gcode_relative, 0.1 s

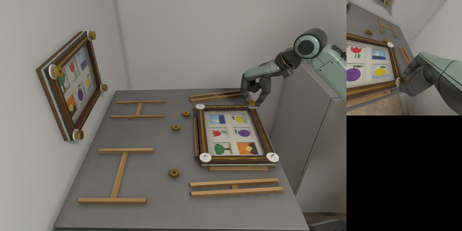R 567 80 834, 3 0 -100, 99 11 3, 9, tips 16 36 149, 23 74 150, 8 54 84, -13 50 75. Base. Camera 186 765 1306, 63 -52 -58, -66 -75 -4

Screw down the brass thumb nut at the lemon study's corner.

G91 G1 X0.0 Y0.0 Z0.0 A0.0 B0.0 C0.0 S0.0
M100 (thumb) -2.8 -13.3 3.2
M100 (index) -2.8 13.0 3.2
